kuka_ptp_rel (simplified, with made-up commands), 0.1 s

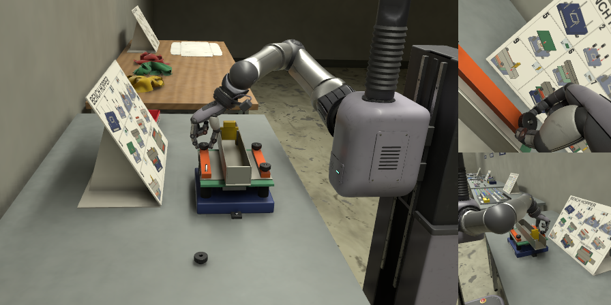R joints 149 70 46 137 -101 -70 67, 414 -168 109, -2 0 -100, 100 -2 -2, 10, tips 13 24 104, 12 57 105, 6 38 53, -8 35 48. Torso joints 635. Base. Camera 475 885 522, -11 -92 -38, -99 10 4

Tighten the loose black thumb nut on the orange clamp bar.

PTP_REL {A1 -1.77, A2 -5.77, A3 1.27, A4 -2.57, A5 3.80, A6 -5.43, A7 13.23}
GRIP(0.0)
SET_thumb({thumb_x -0.4, thumb_y -1.6, thumb_z 1.3})
SET_index({index_x -0.7, index_y 2.0, index_z 1.0})
